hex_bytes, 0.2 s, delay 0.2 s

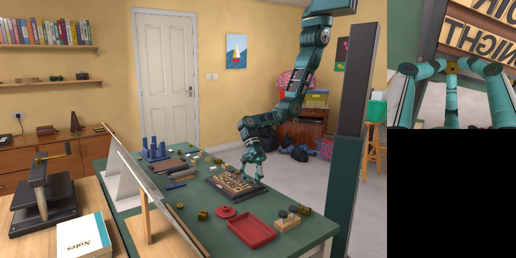R 248 489 940, 1 100 1, -32 -1 95, 20, tips 0 -18 152, 17 10 152, -15 9 151. Base. Camera 526, -1 26 97, 100 3 0

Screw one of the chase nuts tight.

8027F980180A7FCB8BF808007D18158488348227D2830824800800800
